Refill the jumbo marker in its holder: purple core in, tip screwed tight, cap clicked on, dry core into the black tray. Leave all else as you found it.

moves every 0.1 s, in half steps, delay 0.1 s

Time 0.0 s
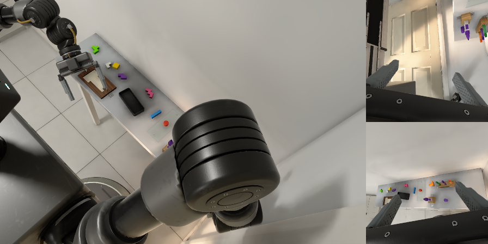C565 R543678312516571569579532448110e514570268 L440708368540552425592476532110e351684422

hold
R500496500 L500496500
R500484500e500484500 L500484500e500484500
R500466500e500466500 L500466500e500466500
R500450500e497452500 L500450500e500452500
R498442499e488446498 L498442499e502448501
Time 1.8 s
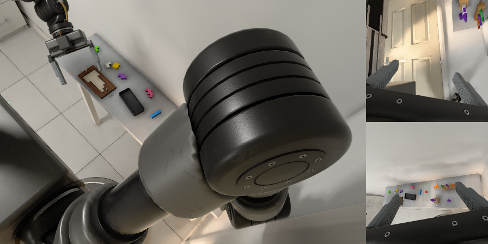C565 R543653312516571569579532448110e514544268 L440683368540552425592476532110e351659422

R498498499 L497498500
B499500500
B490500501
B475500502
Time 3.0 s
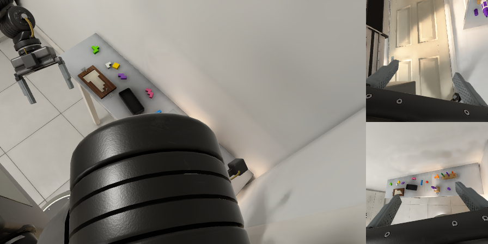C565 R526653297516571569580532449110e499544252 L422682351541553425591476533110e333658404

hold
hold
hold
hold
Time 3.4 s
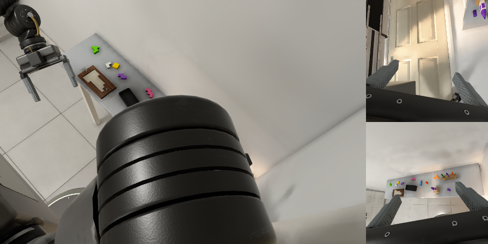C565 R526652297516571569580532449110e499544252 L422682351541553425591476533110e333658405

hold
hold
hold
R497498495
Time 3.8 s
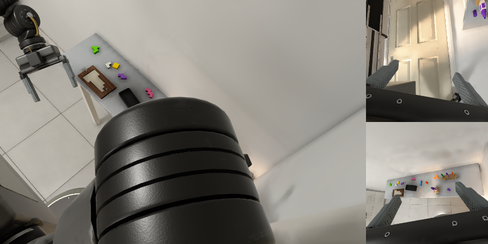C565 R527653298515571569580532449110e499544253 L423683352540552425591476533110e333658405

R505502497500502497500
R521512503497506495500
R543522508494508492500
R560532513494510489500e517530557
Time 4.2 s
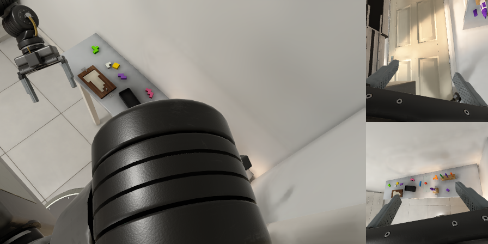C565 R529654297519571567579530447110e500546256 L422682351541553425591476533110e333658405

R572538515495514485500e522542575
R579544518494514479500e523556586
R583550524494514476500e522568593
R582558534497512476500e521582601
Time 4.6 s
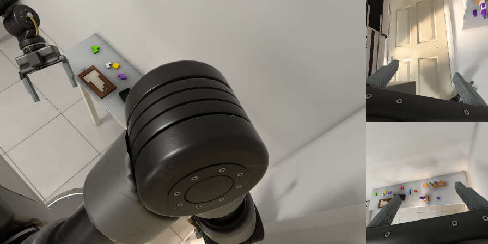C565 R544662301532571562577518439110e504556272 L423682351541553425591476533110e333658405

R579564547500510476500e519598606
R568570556502506476500e513610604
R552576566507502477500e507618599
R531580572511498478500e501628591
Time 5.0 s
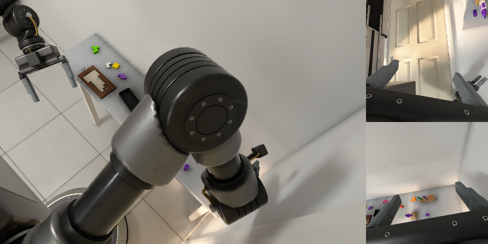C565 R558676311546565560576507435110e507577293 L423682351541553425591476533110e333658405

R511582576516494482500e495634583
R492586580519492487500e487638573
R476588577521492494500e479630561
R463584571521490497500e474620549
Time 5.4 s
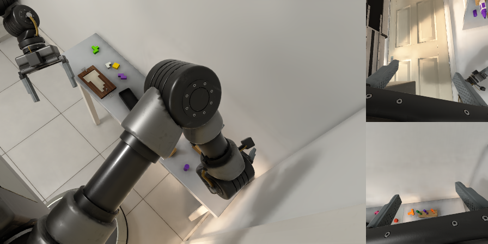C565 R560692326549553569579505439110e505603307 L423682351541553425591476533110e333658405

R453576560521490500500e474610536
R450566552520492501500e472592529
R453554539517494504500e473576522
R461540530513494503500e477558514
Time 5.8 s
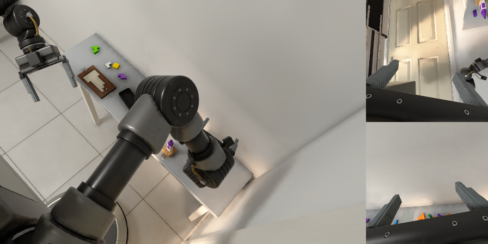C565 R551707338545544578582514445110e499622314 L423682351541552425591476533110e333658405

R473528519509496502500e484540510
R487514509e490518505
Re497504503
hold
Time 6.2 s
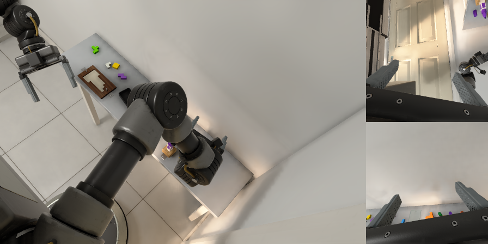C565 R546712341542541581583518448110e497627315 L423682351541552425591476533110e333658405

hold
hold
R500504503503500503466 L503502497498496509500
R499512510509498505500 L508506494496490520500
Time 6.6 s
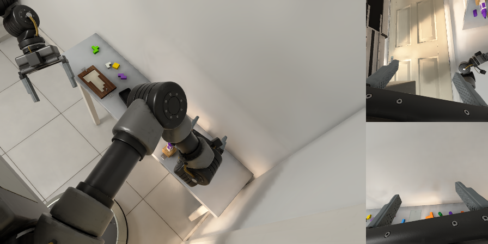C565 R546712341542540581583519448110e497627315 L423683351540553425592478534110e334659405

R498522517516498509500 L516512487491482537500
R498532524522496514500 L523516483490474555500
R498540527528496519500 L528520480489462570500e574476522
R496544526534496522500e512590476 L530524481492452583500e582452531
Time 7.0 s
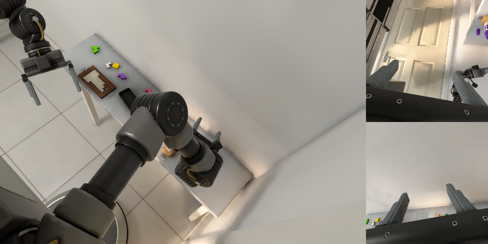C565 R546718346537532587582533453076e500639312 L427686348533561428586512550110e344658407

R494538522536498523500e501588477 L526528488498444585500e584436528
R493534518536500526500e493580481 L522532496503440585500e587434522
R492526512535500530500e493570481 L518532507511436579500e582426518
R493524508535500533500e498566475 L514534517517430575500e582420513
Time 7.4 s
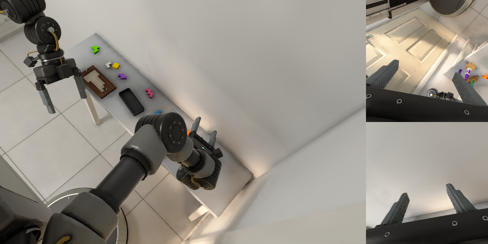C565 R545725350532516593574558465076e500655308 L432692347520577439540550577110e361645412

R496516505534498534500e504558471 L512536529522426566500e573420507
R499512502532498536500e504550471 L510538538524424561500e568424501
R497508500530494539500e501546474 L508540546528420553500e562428496
R494504500527488542500e497542476 L504542554530416545500e560434491
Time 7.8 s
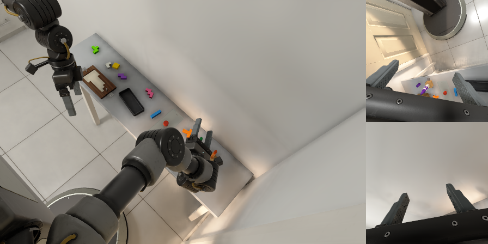C565 R544728350527502596557580482076e500666302 L434700354509592461474540588110e375630413

R493502499522480542500e494540479 L503546558530412536500e550454491
R494500498514474541500 L504550556528410529500e542486491
R494502495504468541500e498536477 L506558548521410521500e531516492
R494502492494464537500e497528482 L511560536515414513500
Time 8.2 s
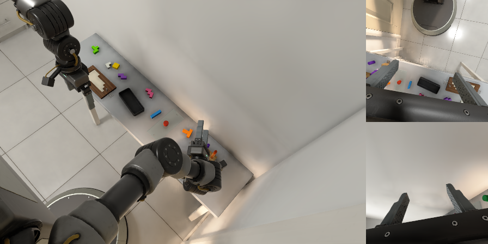C565 R543728350510498599532595499076e500674298 L435710365506598483421515559110e384626411

R491504492484462531500e493520486 L513560522507420504500
R489508491473464525500e494520489 L513558509503428497500
R489508491466466515500e492518491 L515556497495434493500
R491510489461468508500e491518492 L519552490491440489500
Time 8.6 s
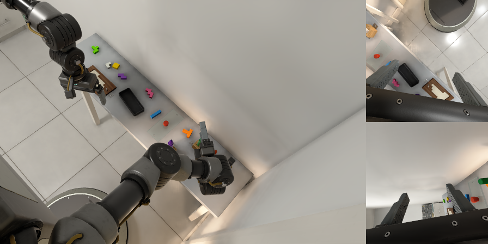C565 R541729348484514598516598488076e499678295 L438722368512599489402513512110e384635410

R491514489458470503500e492516493 L522548484488444487500
R491516489454474498500e490514494 L523544480485448487500e470568495
R489518491454476492500e488516495 L522540477483448486500
R489518491454478489500e483518496 L522538477481450486500
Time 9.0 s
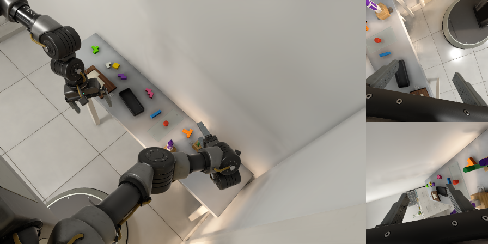C565 R539733346467543584521590462076e497681294 L442731364525596487406521473110e378648409

R485520493455478485500e480520496 L521532479481450486500
R481522494455480482500e478520494 L523530480481450486500
R478524494455480479500e475524492 L521526481481450486500
R476524495456482478500e477526490 L520524486479450485500
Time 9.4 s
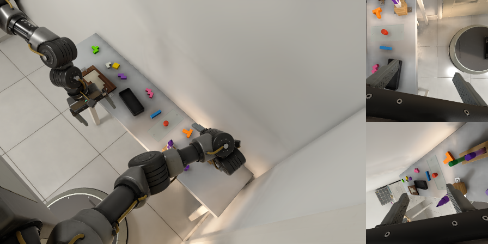C565 R536737345463570561537571440076e493685292 L447737360539591485424523439110e372658407

R470526495458480475500e474528488 L518520489479452485500
R466528497460480470500e472532484 L517520493478450486500
R460530497461480469500e470532482 L513518498478448486500
R456534496464480469500e473534479 L510516501478448486500
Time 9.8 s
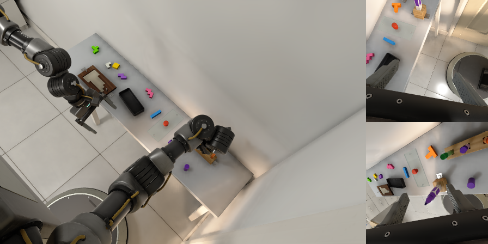C565 R529743344472590533557543430076e487691289 L450742359552585488452517414110e364668404

R451538495467478468500e471534475 L506516505476448488500
R446538495469476468500 L503514508478450489500
R447536494474478469500 L501512511481454489500
R454530495478482473500 L498510511484462491500
